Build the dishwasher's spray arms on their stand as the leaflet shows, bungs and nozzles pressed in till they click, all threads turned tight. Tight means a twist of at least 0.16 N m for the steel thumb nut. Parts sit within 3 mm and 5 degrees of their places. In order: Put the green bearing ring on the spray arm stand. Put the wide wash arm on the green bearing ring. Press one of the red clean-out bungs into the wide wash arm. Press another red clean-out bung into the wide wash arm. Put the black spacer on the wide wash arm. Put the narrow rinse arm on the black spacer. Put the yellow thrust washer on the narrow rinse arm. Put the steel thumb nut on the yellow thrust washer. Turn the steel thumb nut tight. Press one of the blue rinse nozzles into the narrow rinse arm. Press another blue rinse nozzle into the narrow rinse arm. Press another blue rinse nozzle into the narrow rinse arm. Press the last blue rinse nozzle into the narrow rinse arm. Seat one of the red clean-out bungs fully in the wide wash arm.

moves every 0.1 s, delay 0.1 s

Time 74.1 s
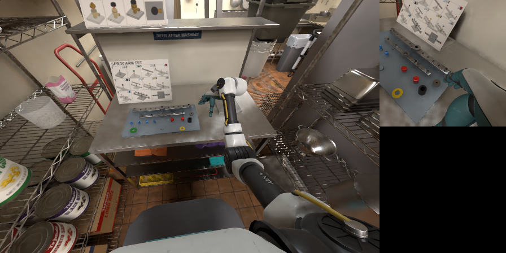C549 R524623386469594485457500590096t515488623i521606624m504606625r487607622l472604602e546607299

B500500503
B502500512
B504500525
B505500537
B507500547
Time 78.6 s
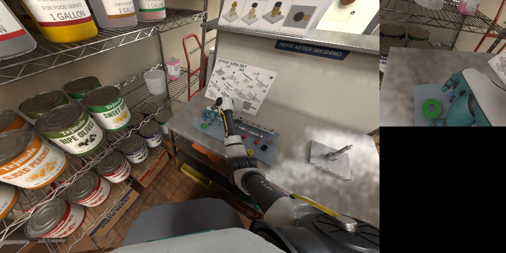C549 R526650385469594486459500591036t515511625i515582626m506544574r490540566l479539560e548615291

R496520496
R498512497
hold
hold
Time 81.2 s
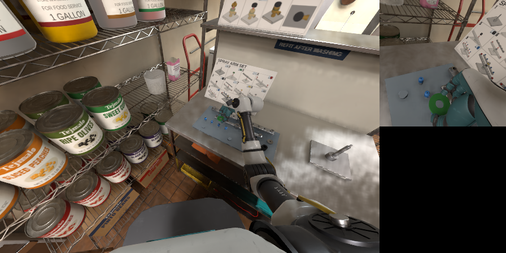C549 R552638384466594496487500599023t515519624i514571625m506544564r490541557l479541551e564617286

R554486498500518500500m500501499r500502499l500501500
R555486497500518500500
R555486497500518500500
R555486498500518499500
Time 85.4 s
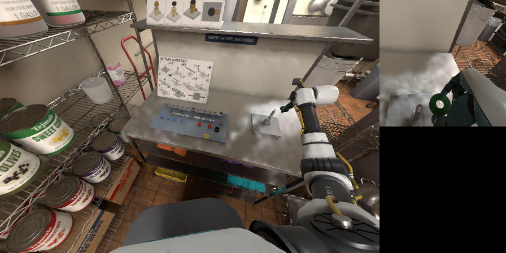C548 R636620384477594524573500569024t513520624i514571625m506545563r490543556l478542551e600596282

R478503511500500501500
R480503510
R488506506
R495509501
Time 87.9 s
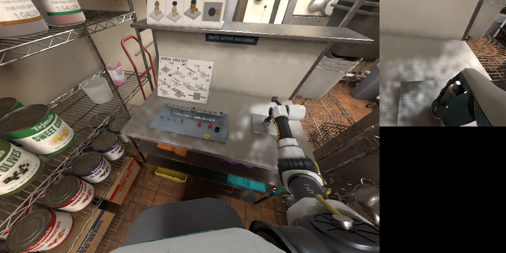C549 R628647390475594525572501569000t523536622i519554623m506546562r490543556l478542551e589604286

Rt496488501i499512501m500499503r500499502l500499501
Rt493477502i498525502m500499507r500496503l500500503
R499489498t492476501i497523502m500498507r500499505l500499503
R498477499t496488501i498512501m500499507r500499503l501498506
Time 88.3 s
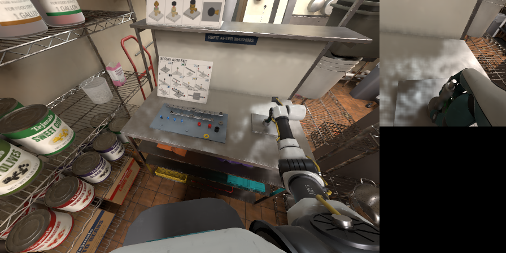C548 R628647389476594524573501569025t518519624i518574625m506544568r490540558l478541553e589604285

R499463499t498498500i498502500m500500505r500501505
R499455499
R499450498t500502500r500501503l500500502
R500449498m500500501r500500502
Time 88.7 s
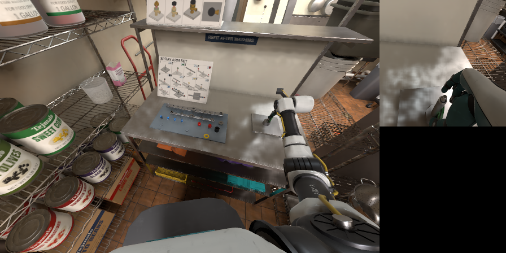C549 R628632389476594524573501569034t515512624i515580625m506544574r490541564l479539558e592602285

R506455491497500497500
R515468480492500492500r500499501
R523479471488500489500r500499501
R527486466486500487500
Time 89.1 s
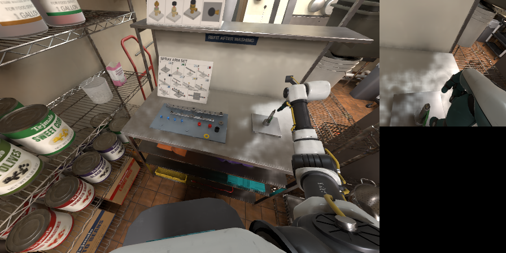C549 R633617384483597518573500569033t515513624i515580625m506544574r490541565l478539559e596597285

R526490468487500488500
R521492473489500490500
R513494482493499493500
R506497491
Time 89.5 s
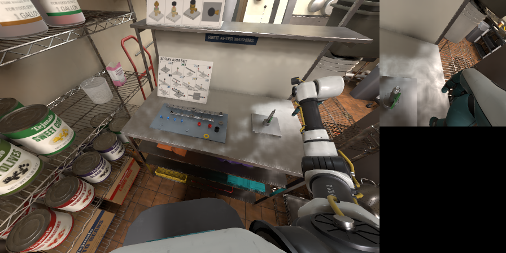C548 R643614372498600502573500569033t515513624i515580625m506544574r490540566l478539559e601594282

R501498497499500499500
hold
R498498500
R498499500t500497500i500503500
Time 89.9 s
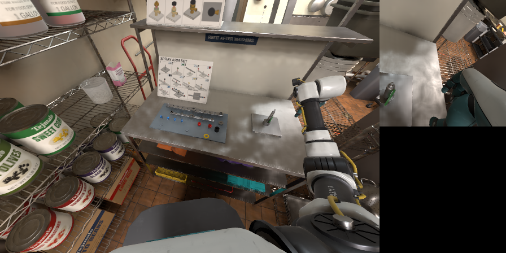C548 R645614370500600500573500569033t515513624i515580625m506544574r490540566l478539559e602594282

R496503502503499503500
R493509505506498506500
R491515508510496510500
R489519510512495512500
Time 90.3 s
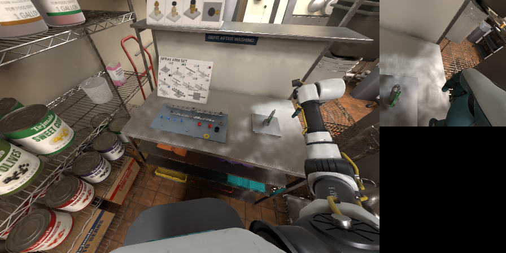C548 R643617373494600505571501570037t515511624i515583625m506544574r490540566l478539559e603594280

R489520511513495513500
R488522512513496514500
R487523512513496513500
R486525513512496512500
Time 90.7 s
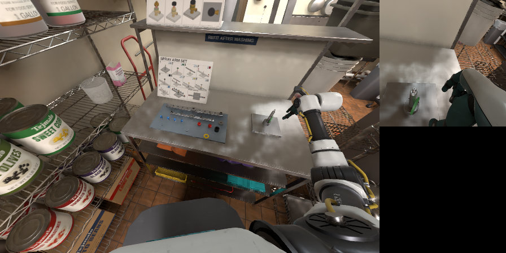C548 R637627379473593523565501576038t515511624i515583625m506544574r490540566l478539559e606596274

R487526511508497509500
R488522509505498505500
R492513505
R496504502
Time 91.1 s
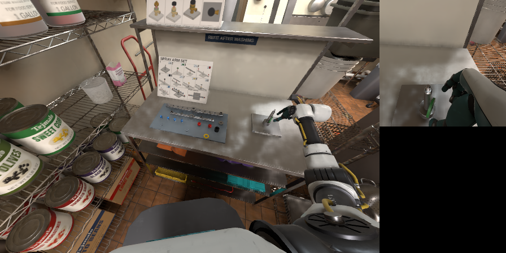C548 R632636383464588529563500578038t515511624i515583625m506544574r490540566l478539559e603599275

hold
hold
hold
R498502499
R496507501
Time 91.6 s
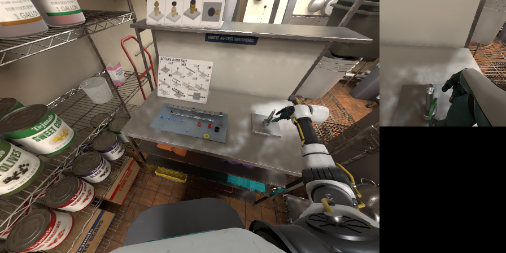C548 R632637384464588529563500578038t515511624i515583625m506544574r490540566l478539559e602600275

R494510503500499500500
R494510503
R495509503500499500500
R496508502500499500500
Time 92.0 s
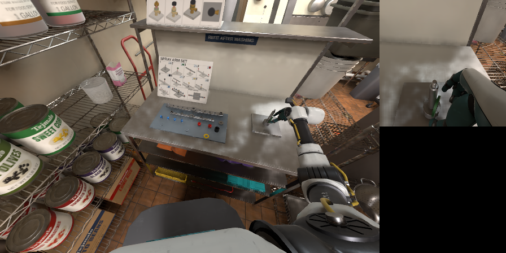C548 R630641385463588529562500578038t515511624i515583625m506544574r490540566l478539559e599601277

R496504500
R497500499
hold
hold
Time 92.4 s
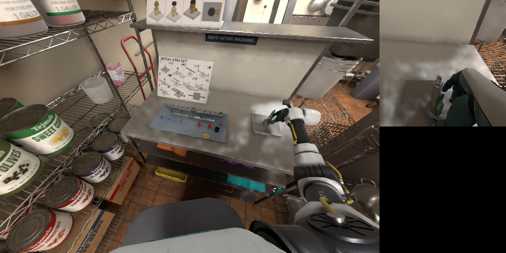C548 R629644386463588528561500579038t515511624i515583625m506544574r490540566l478539559e598602279

hold
Rt500506500i500495500
hold
Ri500495500
Rt500504500i500495500
Ri500495500
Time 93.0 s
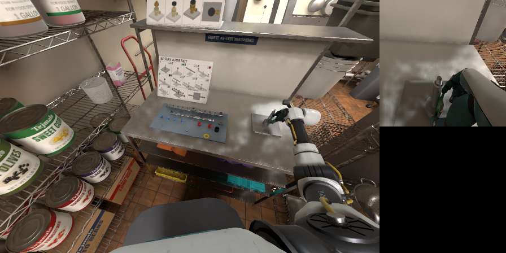C548 R629644386463588529561500579030t515516624i515578625m506544574r490540566l478539559e598602279

Rt500503500i500495500
Rt500503500i499500500
Rt501506499i501493499m500500499r500500499
Rt501514498i502485497m500500497r500500497l501500497
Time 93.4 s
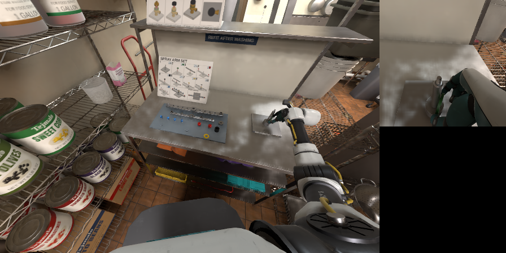C548 R629644386463588529561500579026t515518624i515575625m506544574r490540566l478539559e598602279

Rt501520496i503478495
Rm500500497r500500497
R500494498t501522495i502478494m500500497r500500497l501500498
R501489497t502522495m500500497r500500497l500500498
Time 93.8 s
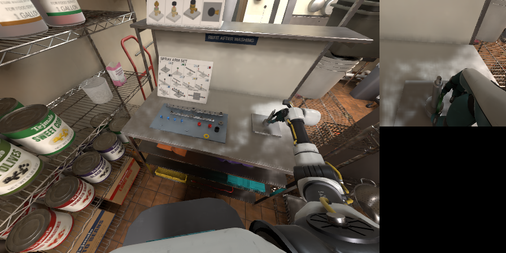C548 R629644386463588529561500579023t515520624i516572625m506544571r490540563l479539557e598602279

R503481496m500500497r500500497l500500498
R503477495m500500497r500500497l500500498
R502482496
Rm500500497r500501498l500501498
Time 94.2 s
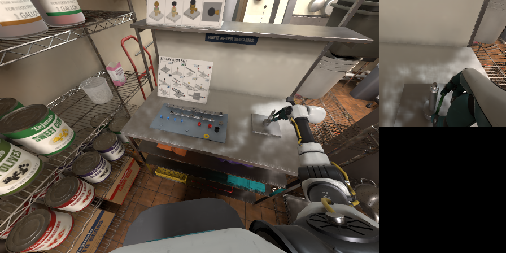C548 R631638385463588529561500579023t515520624i514572625m506544567r491540559l479539554e600600277

hold
hold
R500485497m500501498r499501499l500501499
R502471496
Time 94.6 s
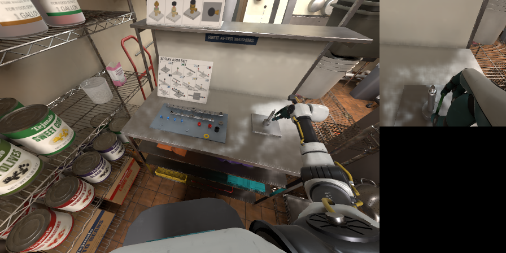C548 R631636385463588529561500579023t515520624i514572625m506544564r491541557l479540552e601599277

R504459495500500499500
R503457495499499497500t501522495r500502499l500501499
R500464497498496492500
R497476500496494487500
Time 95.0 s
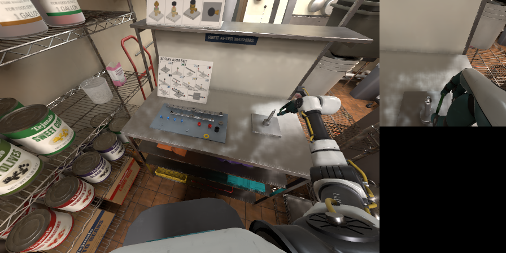C548 R633623383464589528561499579024t515520624i514572625m506545563r490542556l478542551e606595275

R495487502495493484500
R494492503495493482500
R494495502495493482500
R493497502495493483500
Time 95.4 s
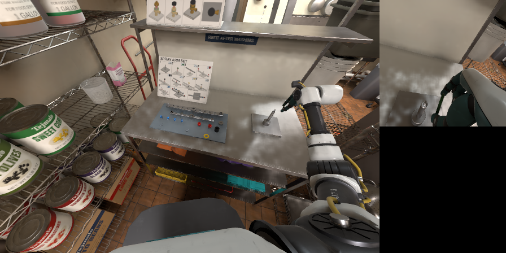C548 R632617384482596520553492585024t515520624i514572625m506545563r490543556l478542551e603595279

R493498502495493483500
R493499502495493482500
R494499502495494482500
R494498502495494483500
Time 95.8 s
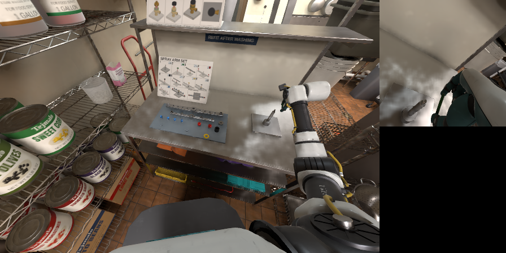C548 R631617385505599512541487590024t515520624i514572625m506545563r490543556l478542551e597598284

R494499502495493483500
R493499502495493483500
R493499502495493482500
R494499502495493482500
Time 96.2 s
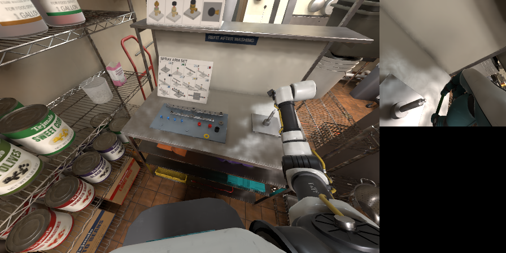C549 R630617386528596507529485595024t515520624i514572625m506545563r490543556l478542551e590601287

R494500501495493483500
R494500501495493483500
R494500501495493482500
R494500501495493482500
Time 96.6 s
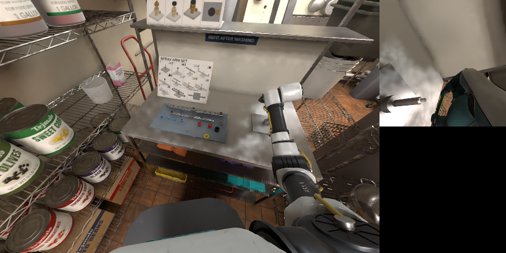C549 R629617387551586504515486598024t515520624i514572625m506545563r490543556l478542551e584605288

R494500501495493483500
R494500501495494483500
R494501501495494483500
R494502501495493482500
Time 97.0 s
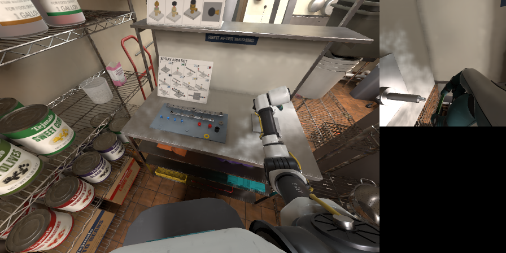C549 R628617388570571505503491600024t515520624i514572625m506545563r490543556l478542551e579608288

R495502501495493482500
R495504501496493484500
R497510500497495489500t500522495
R498514499498498494500
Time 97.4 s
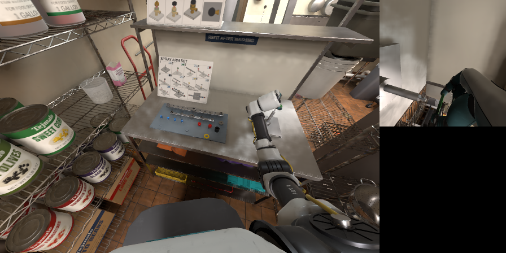C549 R626618389585553508492499600024t515520624i514572625m506545563r490543556l478542551e575612287

R498510499499499497500
hold
hold
hold
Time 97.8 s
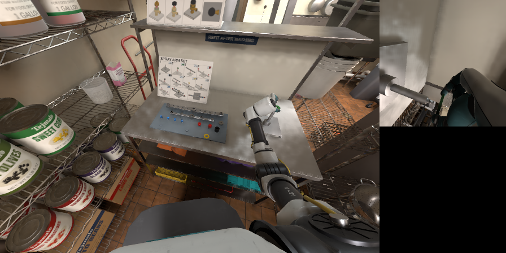C549 R626623389588548509489501599024t513520624i514572625m506545563r490543556l478542551e574614285

hold
hold
R500497499
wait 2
R499497498
hold
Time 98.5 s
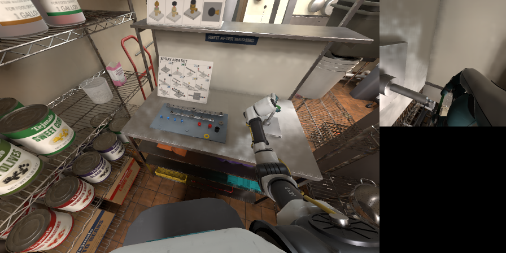C549 R626622389587548509489501599024t513520624i514572625m506545563r490543556l478542551e574614285

hold
R500501499t503522495
R500503499
R500505499
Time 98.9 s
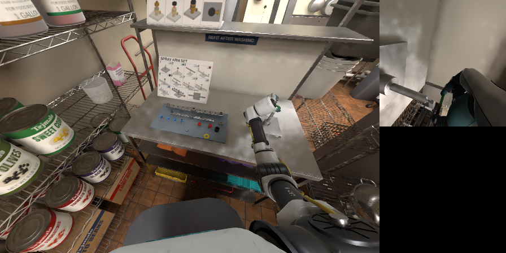C548 R626623389587548509489501599024t513520624i514572625m506545563r490543556l478542551e574614285

R499505499501500500500
R499505499
R499505499
R499505499
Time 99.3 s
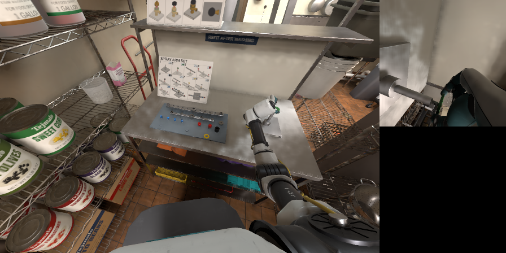C549 R626626389587548509489501599024t514520624i514572625m506545563r490543556l478542551e574614285

R499504499
hold
R499499498
hold
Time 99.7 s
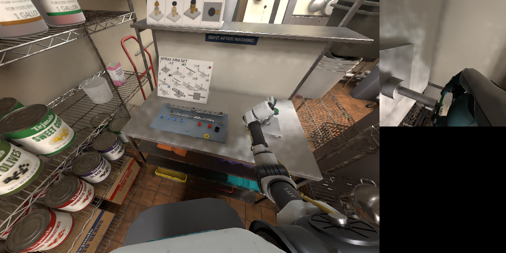C549 R626628389587548509489501599024t514520624i514572625m506545563r490543556l478542551e573615284

hold
hold
R499500499
R499502499
R499504499
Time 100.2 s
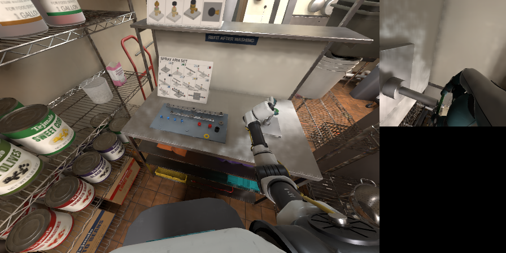C549 R626628389587548509489501599024t514520624i514572625m506545563r490543556l478542551e573615284

R499504499
R499504499
R499507499
R499515499
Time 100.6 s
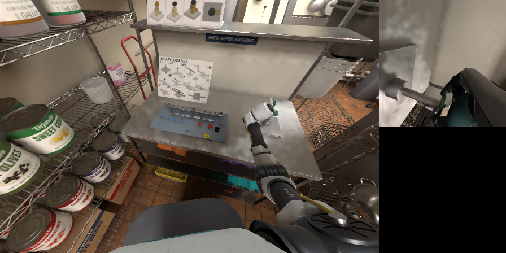C548 R627630390588547509489500599023t511520624i514572625m506545563r490543556l478542551e573615285

R499523499
R499524500500500500500t503513496i502490497
R499528500
R500529500
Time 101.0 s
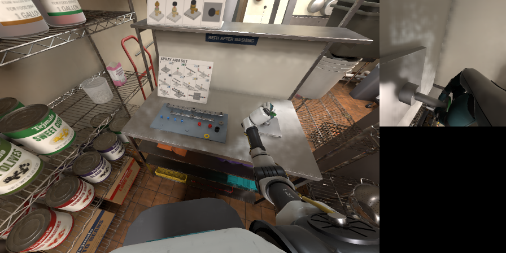C548 R627638390588547509489501599004t513532622i517557622m506545562r490543556l478542551e572616284

R500528500t504515496i501490497
R501522500t504516496i501489497
R501515500t504517495i502488496
hold
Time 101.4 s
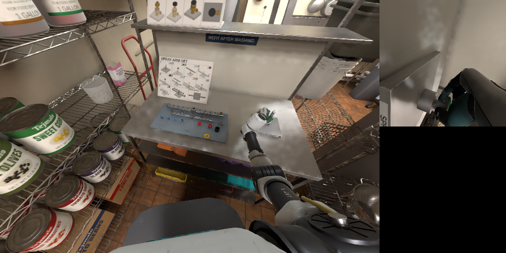C548 R627647390588547509490500599004t513532623i516556623m506545562r490543556l478542551e571616285

hold
hold
R501501499t503509498i501494498
R501498499t500501500i499500500
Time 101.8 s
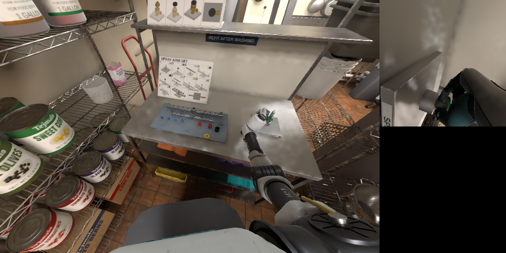C548 R627648390588547509489500599004t512532623i517556623m506545562r490543556l478542551e571616285

R501498500t500498500i500502500
Rt500496500i500504500
Rt501489500i500512501m500500502r500499502l500499501
Rt502479501i499526502m500497504r500497504l501497503
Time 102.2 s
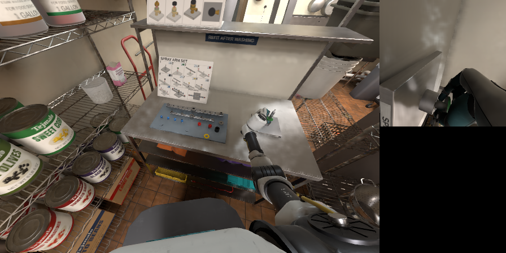C549 R627648389587548509489501599009t512528623i517559623m506545563r490543556l478542551e571616284

Rt502484501i499528501m500498508r500499505l500499504
Rt501492501i499514501m500499507r500499503l500499503
Rt501499500i500501500m500501506r500500502l501499505
Rm500501504r500500502
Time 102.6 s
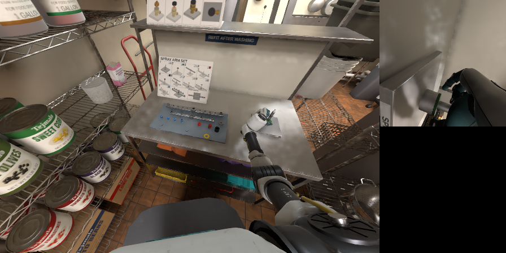C549 R627648389587548509489501599039t514510624i515586625m506543571r490541561l478540555e570616284

Ri500497500r500500502l501500504
Rr500500502l500500502
Rr500500502
Rr500500502
hold
R496495498r500499501
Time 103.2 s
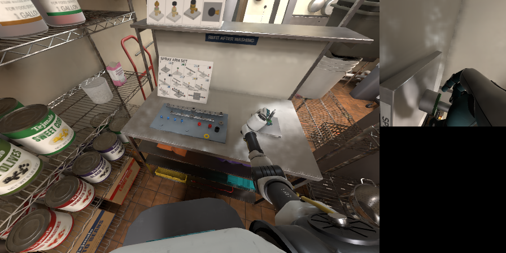C549 R626648389587548509489501599037t515511624i515582625m506543574r490541565l479539560e570616284

R491490498r500499501
R484484497
R478477497
R478478497500502502500
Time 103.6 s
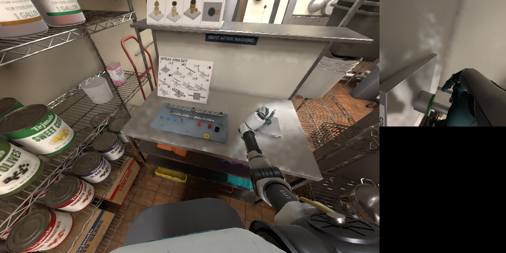C549 R621643389587548509489501599037t515511624i515582625m506543574r490540566l479539560e568618283

R486487499502504505500
R492496501503507508500
R494499502504509511500
R493498503505510513500
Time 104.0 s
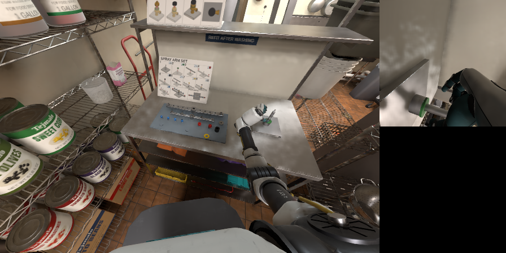C548 R617640389584555505496497600037t515511624i515582625m506543574r490540566l479539560e567618284

R493499502505511514500
R492498502505511515500
R492499502505510515500
R492499502505510514500
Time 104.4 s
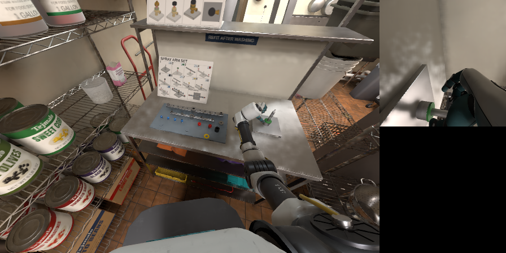C549 R614641390571571497512491599037t515511624i515582625m506543574r490540566l479539560e564615289

R493499502505511514500
R494499501504510513500
R495498501504508510500
R496499500502505506500
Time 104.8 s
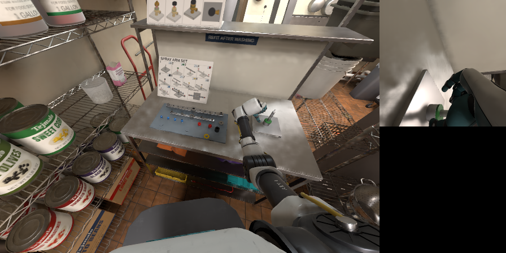C549 R610642391554584493530489595037t515511624i515582625m506543574r490540566l479539560e563611293

R498498499501502503500
hold
hold
hold
